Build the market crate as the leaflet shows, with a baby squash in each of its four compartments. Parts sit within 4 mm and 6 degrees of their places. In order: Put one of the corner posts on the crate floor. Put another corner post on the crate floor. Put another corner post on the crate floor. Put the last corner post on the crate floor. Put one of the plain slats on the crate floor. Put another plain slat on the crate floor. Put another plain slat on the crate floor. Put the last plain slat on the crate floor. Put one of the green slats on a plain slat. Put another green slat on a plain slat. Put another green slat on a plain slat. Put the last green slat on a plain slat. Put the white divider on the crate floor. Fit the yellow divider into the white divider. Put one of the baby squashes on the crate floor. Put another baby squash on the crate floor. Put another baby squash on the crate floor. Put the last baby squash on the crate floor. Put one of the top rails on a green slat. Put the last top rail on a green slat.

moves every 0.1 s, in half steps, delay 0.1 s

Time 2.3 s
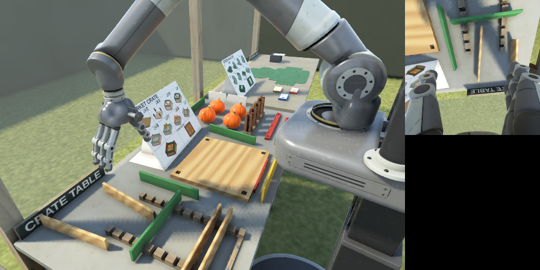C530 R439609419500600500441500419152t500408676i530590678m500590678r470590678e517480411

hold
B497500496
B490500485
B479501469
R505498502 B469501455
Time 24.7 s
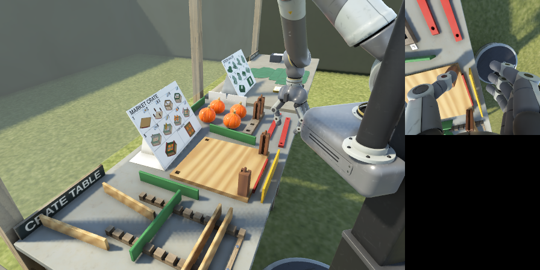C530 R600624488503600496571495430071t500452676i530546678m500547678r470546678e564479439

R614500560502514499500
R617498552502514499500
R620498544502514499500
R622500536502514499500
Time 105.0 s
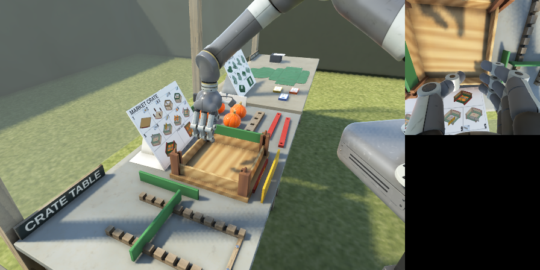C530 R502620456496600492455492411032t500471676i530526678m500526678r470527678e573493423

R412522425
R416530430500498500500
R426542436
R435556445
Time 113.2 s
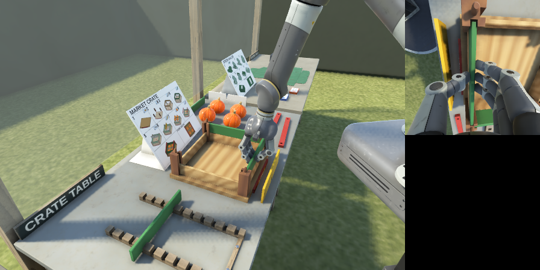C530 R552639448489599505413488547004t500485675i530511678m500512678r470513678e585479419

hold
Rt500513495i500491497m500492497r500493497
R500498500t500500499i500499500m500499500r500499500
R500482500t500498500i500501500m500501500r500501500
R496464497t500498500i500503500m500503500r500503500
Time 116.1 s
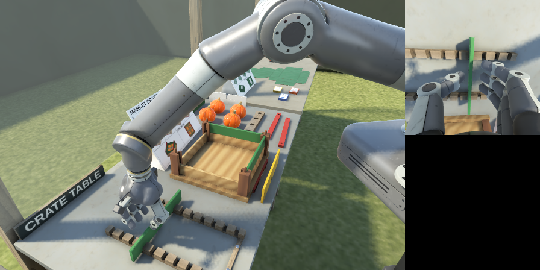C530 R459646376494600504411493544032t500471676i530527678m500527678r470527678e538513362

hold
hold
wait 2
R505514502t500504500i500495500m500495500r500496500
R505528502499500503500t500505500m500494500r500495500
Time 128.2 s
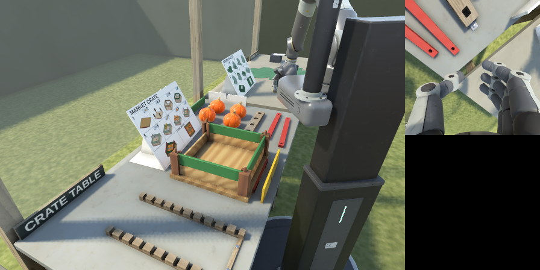C530 R623632610494599516464483592037t500469676i530529678m500529678r470529678e620486539

B504499513
B508499525
R497502504 B512499538
B515499550
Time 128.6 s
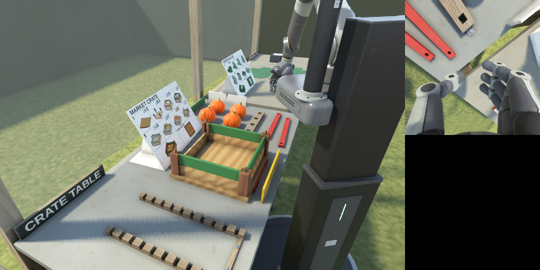C530 R614632612493599516459483589037t500469676i530529678m500529678r470529678e613486541

R496500500500498500500 B517500560
B519500569
R497500499 B521500575
B523501580
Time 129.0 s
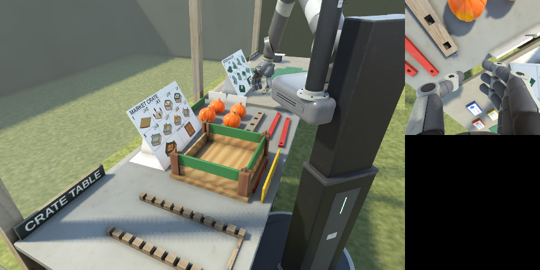C530 R583632616490598514443483580037t500469676i530529678m500529678r470529678e594486547

B524501584
B524501584
B523501582
B522501579
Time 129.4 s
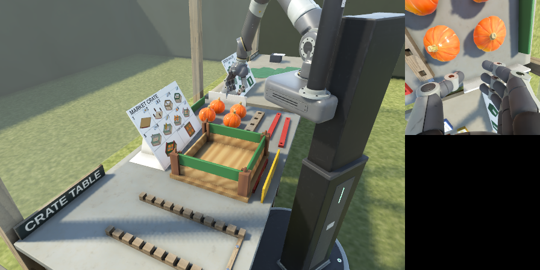C530 R542632613487599511426483565037t500469676i530529678m500529678r470529678e569486548

B520501573
B518501566
B516501556
B513501544
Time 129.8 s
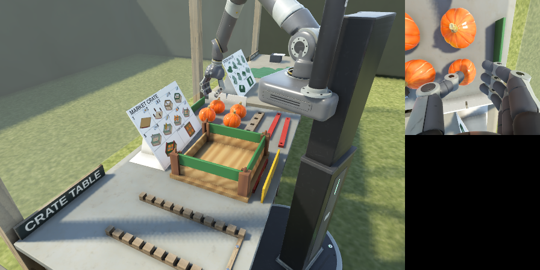C530 R509632602485599508415483549037t500469676i530529678m500529678r470529678e549486544

R503500501 B509500532
B506500519
R504498503
R504500503
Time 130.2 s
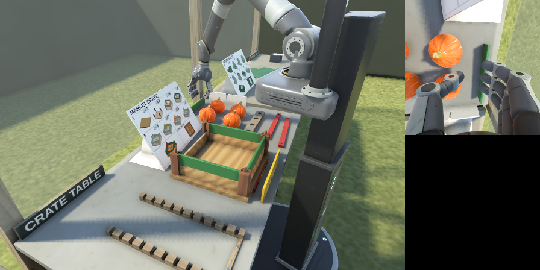C530 R496632596485599507411483542037t500469676i530529678m500529678r470529678e542486542

R503500501
hold
hold
R500500500500502500500
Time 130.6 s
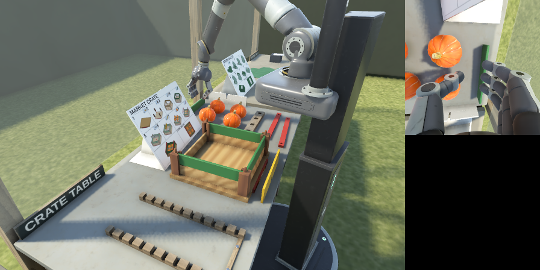C530 R496632596484599507411483542037t500469676i530529678m500529678r470529678e543486542

hold
hold
R491490509
R478484520
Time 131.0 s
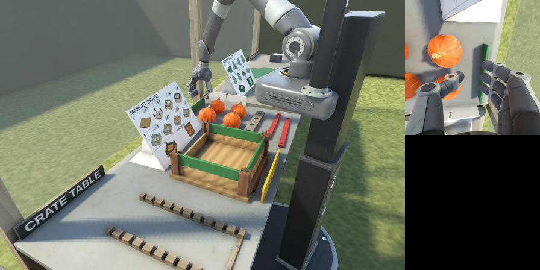C530 R496632597485599507411483543037t500469676i530529678m500529678r470529678e543486542

R457494539
R442514553500498500500
R451550544
R471576528
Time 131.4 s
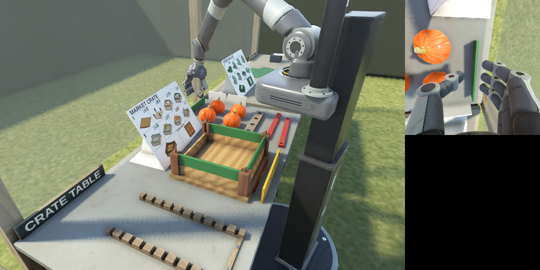C530 R486633606485599507411483542037t500469676i530529678m500529678r470529678e537496545

R487570511
R496548502
R500526500
R502512499
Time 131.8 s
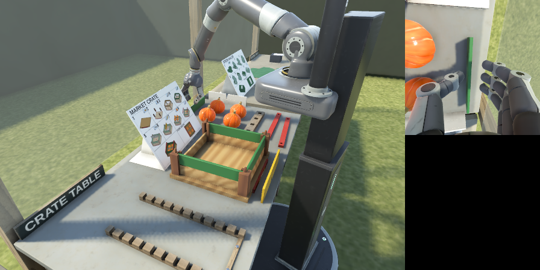C530 R483646608485599507411483542037t500469676i530529678m500529678r470529678e534506549

hold
hold
hold
R501514502t500505500i500495500m500496500r500496500
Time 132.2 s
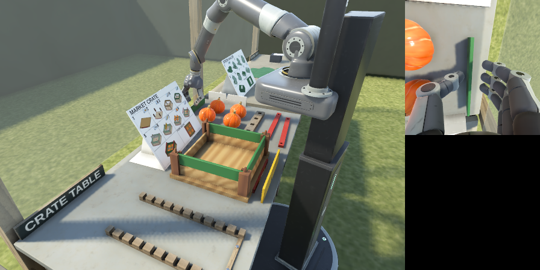C530 R484647608484599507411483542037t500469676i530529678m500529678r470529678e534506549

R502532504m500495500r500495500
R503544501t500505500i500495500m500495500
R500544500t500505500i500494500m500495500r500495500
R500528500t500505500i500495500m500495500r500495500
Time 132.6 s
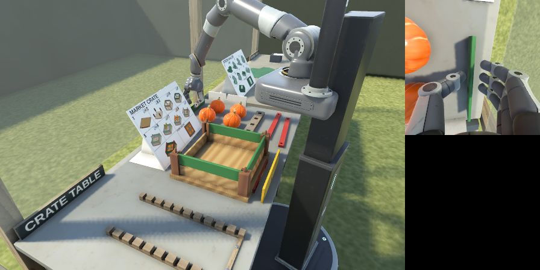C530 R484654608485599507411483542028t500474676i530524678m500524678r470525678e533512552

R500512500t500505500i500495500m500495500r500495500
Rt500505500i500494500m500495500r500495500
Rt500505500i500495500m500495500r500495500
Rt500505500i500494500m500495500r500495500
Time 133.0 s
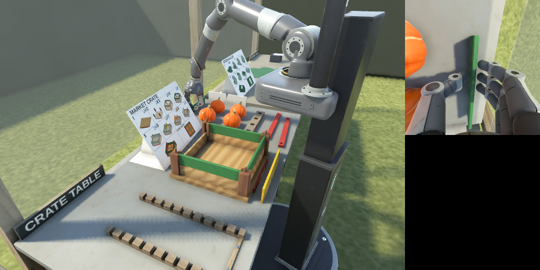C530 R484657608484599507411483542017t500479676i530518678m500519678r470519678e533513552

Rt500505500i500494500m500495500r500495500
Rt500505500i500494500m500495500r500495500
Rt500501500i500499500m500495500r500495500
Rm500495500r500499500
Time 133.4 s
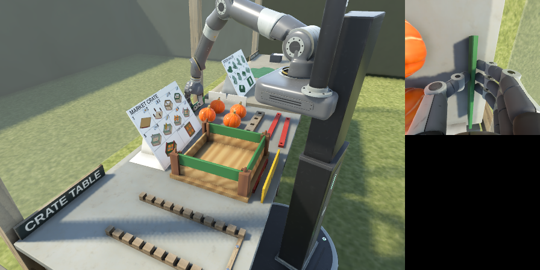C530 R484657608484598507411483542008t500483676i530513679m500514678r470514678e533513552

Rt500510496i500494497m500496498r500496498
Rt500521491i500488496m500492496r500491496
Rt500530484i500484493m500487493r500486493
R500498500t500528485r500486494
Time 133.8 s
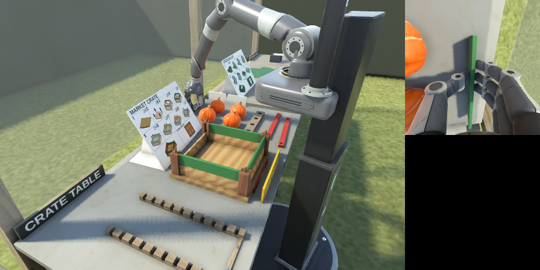C530 R484657608484599507411483542005t500484676i530512678m500512678r470513678e533513552

R500484500t500528485i500484493m500486494
R500466500
R502434499502502499500
R503406496502504499500
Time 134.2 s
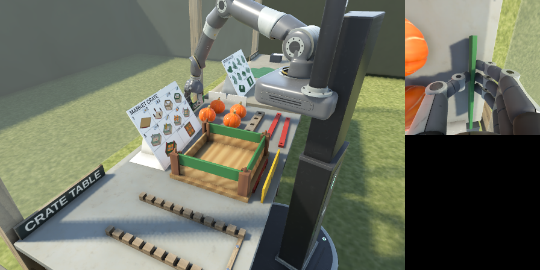C530 R484652608484599507411483543004t500485676i530511678m500512678r470512678e534507550

R507386492499510498500
R513380485498516496500
R522382472499522494500
R535390458499524494500
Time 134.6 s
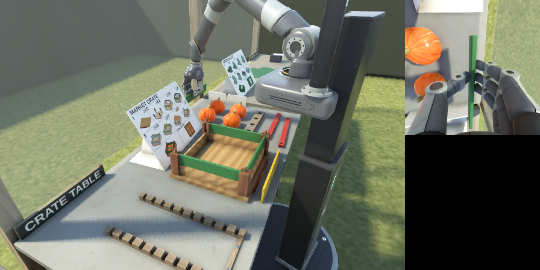C530 R486627606486599509415483551004t500485676i530511678m500512678r470512678e537488539

R553420436499524494500e513420422
R568454417498524492500
R562482400498524492500
R545496387499526494500
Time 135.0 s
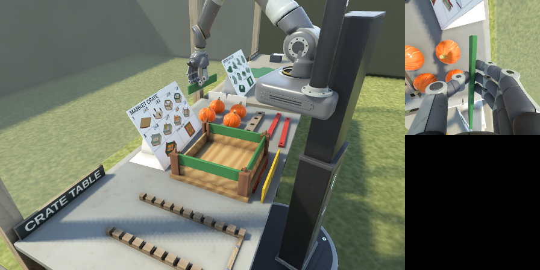C530 R498612590492599511425487565004t500485676i530511678m500512678r470512678e541471522

R514502379496526493500
R485502378496524493500
R466504385498522492500
R457506394497518495500
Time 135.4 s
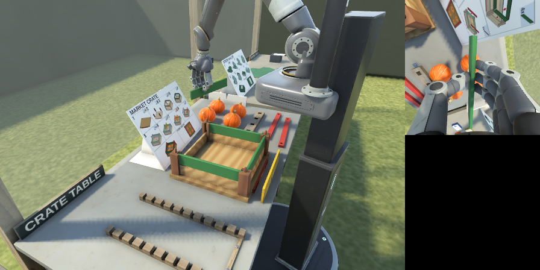C530 R500612564498599511439490578004t500485676i530511678m500512678r470512678e538467504

R462510418498512496500
R476514447
R489512472
R496506491
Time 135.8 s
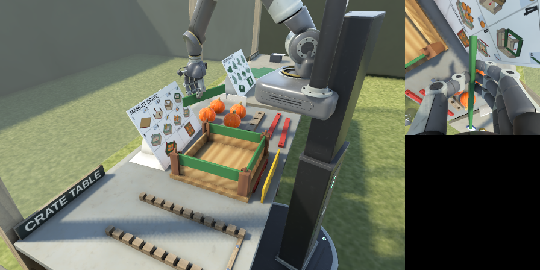C530 R493614548501599510445492583004t500485676i530511678m500512678r470512678e534468496

R499502498
hold
hold
hold
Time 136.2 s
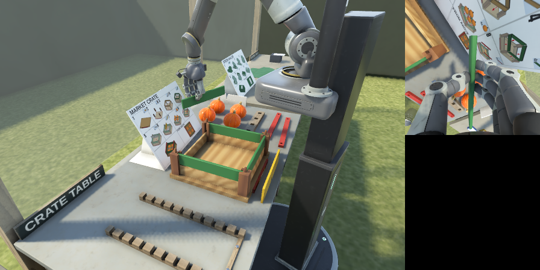C530 R493615548501599510444492583004t500485676i530511678m500512678r470512678e534468496

B499500506
B496500518
B494500532
R500498496 B491500544
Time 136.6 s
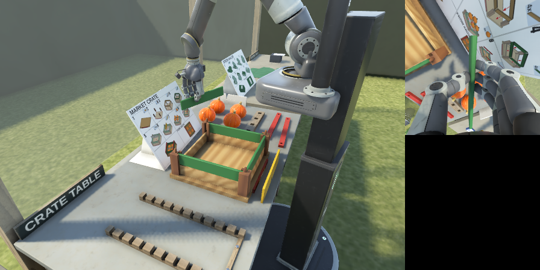C530 R490615541500600510440492580004t500485676i530511678m500512678r470512678e534468492

B489499555
B487499563
B486499567
R500500500 B486499569
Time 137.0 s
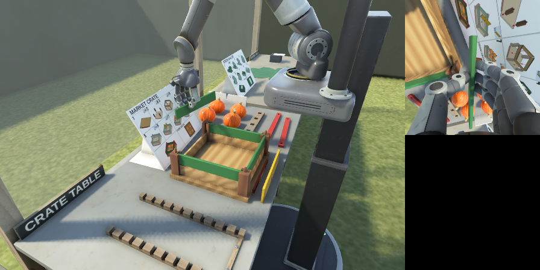C530 R484615514498599510426492567004t500485676i530511678m500512678r470512678e537468474

B487499568
R500500500 B487499565
B488499557
B491499547
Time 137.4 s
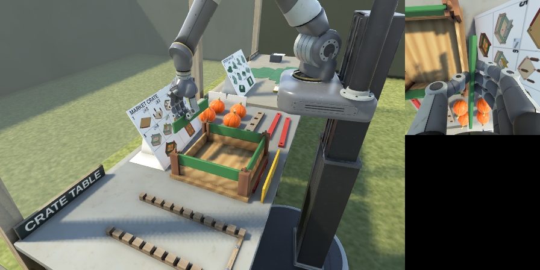C530 R483615485496599510414492551004t500485676i530511678m500512678r470512678e542468456

B494500535
R497500504 B496500523
hold
R502500504
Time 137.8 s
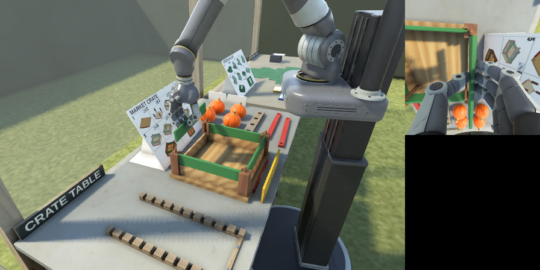C530 R484615475496599509411492544004t500485676i530511678m500512678r470512678e545468451

hold
hold
R499498498
hold
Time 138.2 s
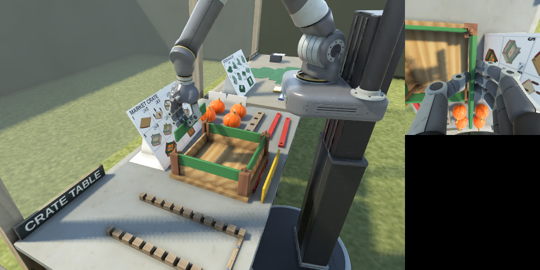C530 R484615475496599509411492544004t500485676i530511678m500512678r470512678e545468451

hold
hold
R504506500503502505500
R507516501503502510500
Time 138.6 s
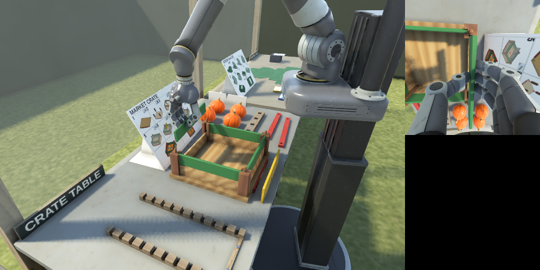C530 R484615475494599510411490545004t500485676i530511678m500512678r470512678e545468450

R505530502
R502542504501500502500
R498544501
R499538498
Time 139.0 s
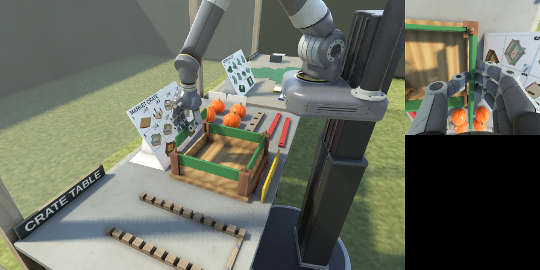C530 R484624476491599510412488545004t500485676i530511678m500512678r470512678e541472451

R499528494
R497520490
R497518495
R499520498
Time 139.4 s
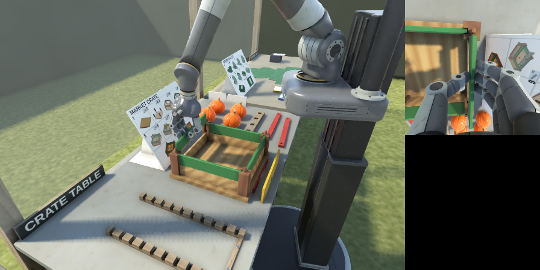C530 R484629474491599511411487545004t500485676i530511678m500512678r470512678e537475450

R501518502
R501512502
R500506500
hold
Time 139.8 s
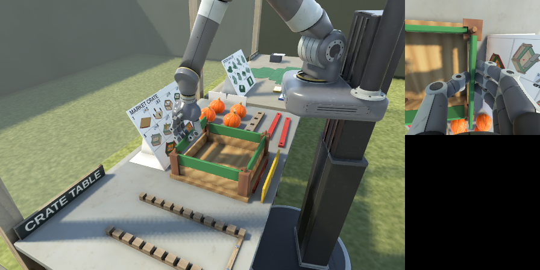C530 R484632474491599510411487545004t500485676i530511678m500512678r470512678e535477451

hold
R502510504498500501500
R503522505495500503500
R504532507493500504500
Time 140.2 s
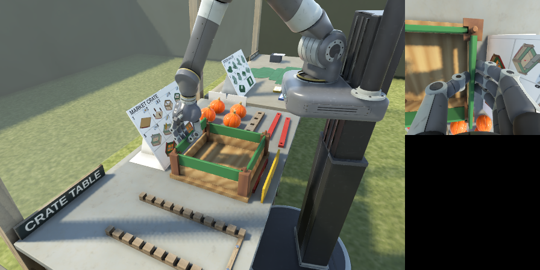C530 R484635475490599509412487545004t500485676i530511678m500512678r470512678e534478454

R503532505493500504500
R504520503
R503508501
hold
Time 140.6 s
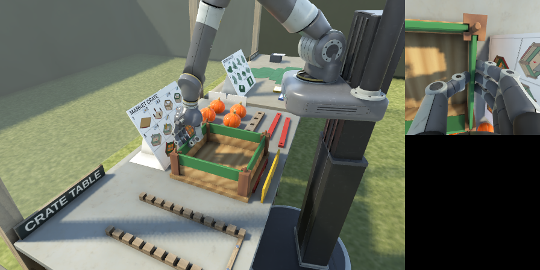C530 R485640475489599506412488545004t500485676i530511678m500512678r470512678e531480460

hold
Rt500521490i500488495m500489496r500489496
R500494500t500507497i500496499m500496499r500496499
R500478500t500499500i500501500m500501500r500501500
R502456504t500498500i500502500m500502500r500502500
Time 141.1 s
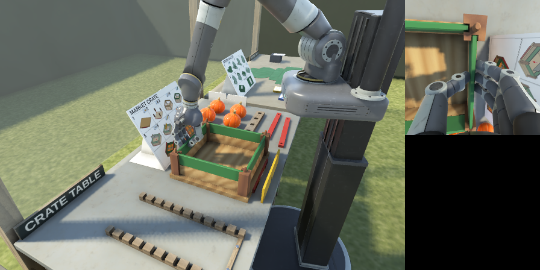C530 R485638475489599506412487545006t500483676i530512678m500513678r470513678e532479460

R509426518t500497500i500503500m500503500r500503500
R517406539500496500500t500497500i500504500m500504500r500504500
R531416572499488498500t500489500i500512500m500511500r500510500
R542436600498480496500t500491500
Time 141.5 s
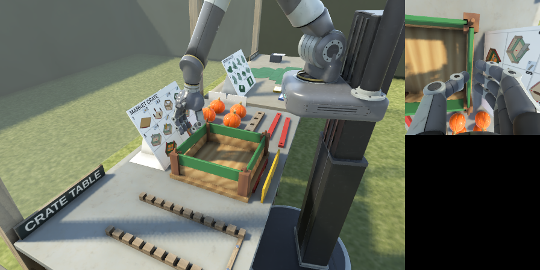C530 R489620484488599505410487542015t500479676i530517678m500518678r470518678e545466464

R547460613498474496500r500507500
R547476613500470496500r500504500
R546486611500468496500
R547492613498468496500
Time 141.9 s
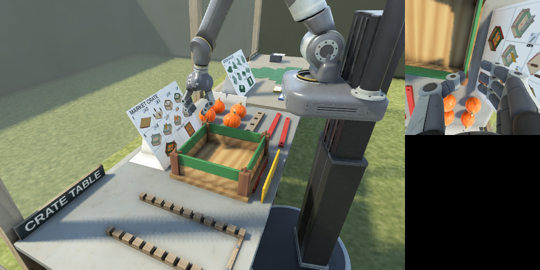C530 R499613509490599502403490520029t500472676i530525678m500525678r470525678e553461483

R550496616498468496500
R551498622501466497500
R552498624501464497500
R554500623500464496500e522516567
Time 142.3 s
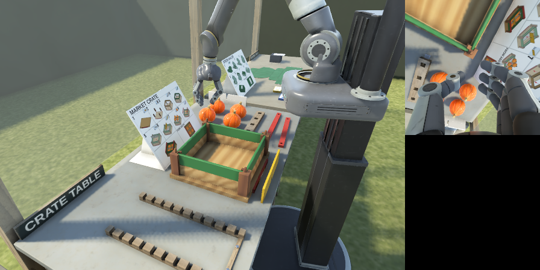C530 R510612536492600499400492494030t500472676i530525678m500525678r470526678e560463501

R554500623502464495500
R552500624503464496500
R552500624501464497500
R554500623501464497500
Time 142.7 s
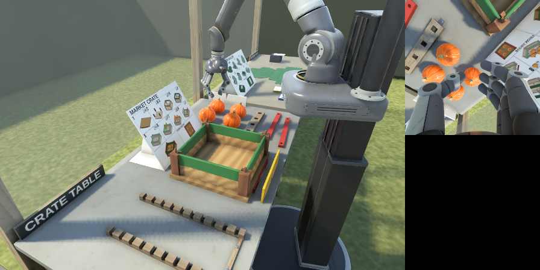C530 R521613563495600497406495467030t500472676i530525678m500525678r470526678e565468516

R552500624503464496500
R551500622503464496500
R551500622504464498500
R554502623504466498500
